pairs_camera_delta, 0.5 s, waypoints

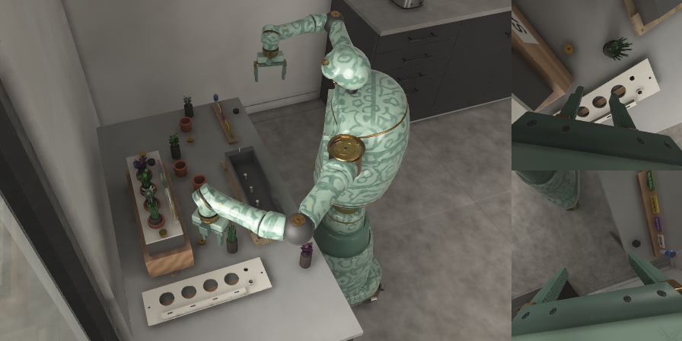R 63 -414 2073, 0 69 72, -99 10 -9, 110. L -142 227 1552, 2 69 72, 89 32 -32, 48. Base. Camera 1438, 0 -69 -72

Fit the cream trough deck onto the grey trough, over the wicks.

R: position x=+0 y=+0 z=+0 | L: position x=-36 y=+100 z=-33 rotation rx=-0.8 ry=-27.1 rz=-28.1 | base forward=+0 left=+0 turn_left=+0.0
